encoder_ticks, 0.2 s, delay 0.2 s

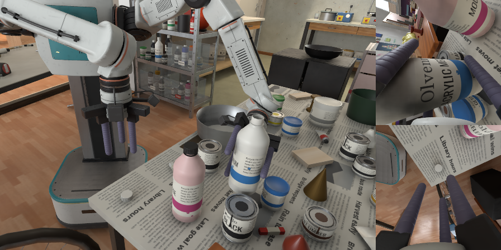R joints 105 -16 67 53 91 93 -118, 612 224 811, 0 0 -100, 44 90 0, 52. L joints 122 32 -30 87 122 -86 -1, 666 525 776, 78 -50 -37, -54 -26 -80, 107. Torso joints 590. Camera 1130 317 1157, -87 13 -48, 12 99 5
3243,1864,2806,2656,3080,3101,702,52,3437,2411,1704,3039,3438,1066,2036,107,590

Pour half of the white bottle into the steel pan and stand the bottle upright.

3244,1865,2807,2658,3080,3101,703,52,3344,2439,1758,2986,3460,1074,1999,98,590
